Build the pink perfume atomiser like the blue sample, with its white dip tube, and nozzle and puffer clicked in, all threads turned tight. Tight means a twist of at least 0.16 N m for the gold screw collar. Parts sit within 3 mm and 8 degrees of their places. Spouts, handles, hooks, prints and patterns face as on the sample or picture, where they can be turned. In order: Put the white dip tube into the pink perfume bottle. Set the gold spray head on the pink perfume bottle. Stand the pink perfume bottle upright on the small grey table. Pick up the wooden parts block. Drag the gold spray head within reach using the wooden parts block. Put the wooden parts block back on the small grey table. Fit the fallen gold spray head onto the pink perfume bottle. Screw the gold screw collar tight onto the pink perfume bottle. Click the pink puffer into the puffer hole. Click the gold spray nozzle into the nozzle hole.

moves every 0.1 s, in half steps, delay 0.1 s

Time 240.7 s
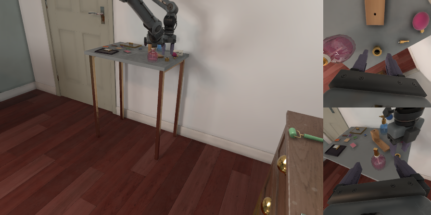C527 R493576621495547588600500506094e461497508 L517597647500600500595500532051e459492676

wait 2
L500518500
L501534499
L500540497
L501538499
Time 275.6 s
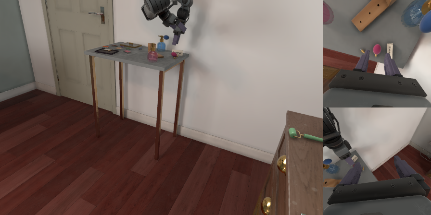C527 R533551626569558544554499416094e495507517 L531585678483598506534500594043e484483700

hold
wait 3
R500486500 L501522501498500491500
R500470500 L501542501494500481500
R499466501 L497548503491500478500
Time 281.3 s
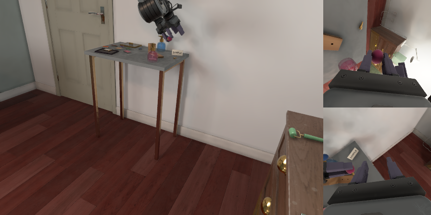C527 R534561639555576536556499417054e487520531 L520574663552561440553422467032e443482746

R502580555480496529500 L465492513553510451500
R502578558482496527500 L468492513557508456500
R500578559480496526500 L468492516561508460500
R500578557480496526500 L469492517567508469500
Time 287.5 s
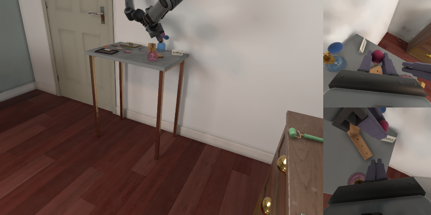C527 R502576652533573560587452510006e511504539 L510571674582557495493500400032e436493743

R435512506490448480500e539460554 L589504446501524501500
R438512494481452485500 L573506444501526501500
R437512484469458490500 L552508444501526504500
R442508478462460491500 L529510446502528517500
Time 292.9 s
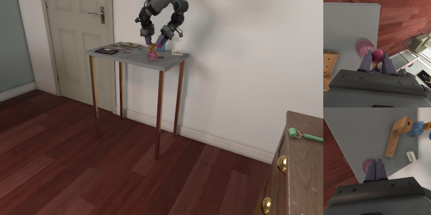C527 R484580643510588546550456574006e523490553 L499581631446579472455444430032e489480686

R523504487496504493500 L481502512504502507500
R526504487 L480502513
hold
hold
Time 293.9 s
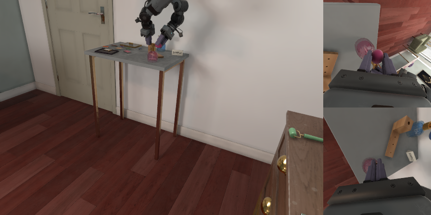C527 R484580642510588546550456575005e523490552 L499581631446579472455444430032e489480686

R501502499 L499500499500500500500
R499502499499500501500 L501500499
hold
hold
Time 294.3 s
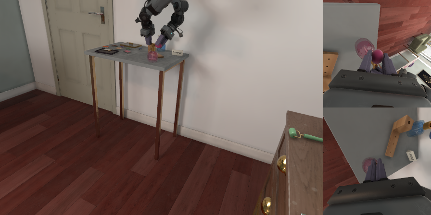C527 R484580642510589545550456575006e523490552 L499581631446579472454444431032e489480686

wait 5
R500502500500500500510 L500500500500500500514
R500502500500500500509
hold
hold
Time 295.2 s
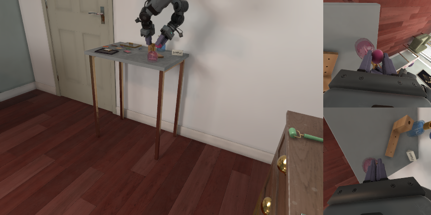C527 R484580642510589545550456575014e523490552 L499581631445579472454444431032e489480685

R500500500
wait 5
R500498500 L500498500
R497488494 L506492503
R495476488 L513482505
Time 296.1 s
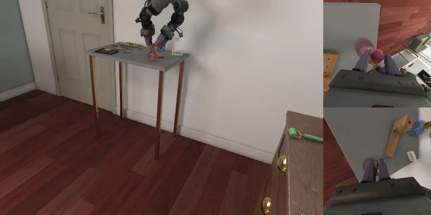C527 R484580642510589545550456575015e523490552 L499581631445579472454444431046e489480686

R494462487 L521474505
R486452491 L525468507
R473440503 L535458503
R464430517 L541452498
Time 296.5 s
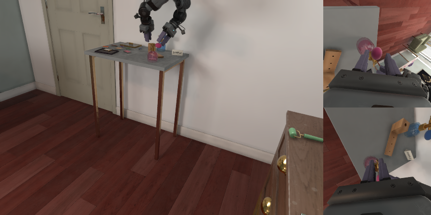C527 R482572640510589545550456575015e525487550 L504575632446579472454444431046e490476685

R468440518 L546446494e516456467
R478460515 L549444491e515452460
R490480507 L540454491
R496494501 L527470494
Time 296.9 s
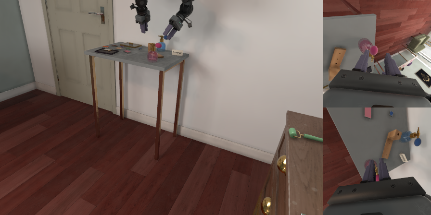C527 R476559643510588546550456575015e526486560 L515562631446579472454444431046e494466677

R497500500 L513486496
L503496500
hold
hold
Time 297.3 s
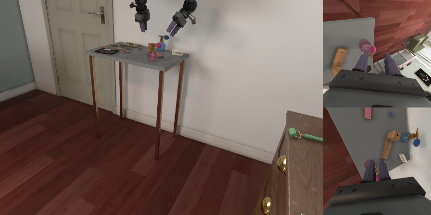C527 R475559643510589545550456575015e526486560 L517560630445579472454444431046e494465674

hold
hold
R497500500
L497502500
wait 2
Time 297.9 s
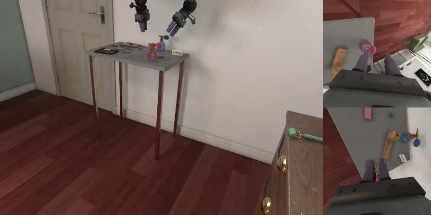C527 R475559643510589545550456575015e526486561 L517560630445579472454444431046e494465675

hold
hold
hold
hold
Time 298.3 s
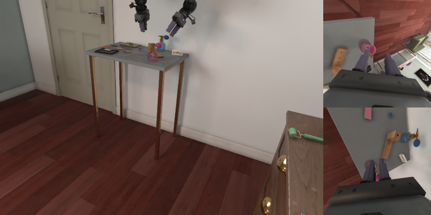C527 R475559643510589545550456575015e526486561 L517560630445579472454444431046e494465675

hold
hold
hold
hold
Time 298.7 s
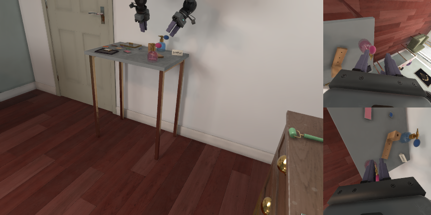C527 R475559643510589545550456575015e526486561 L517560631445579472454444431046e494465675

done
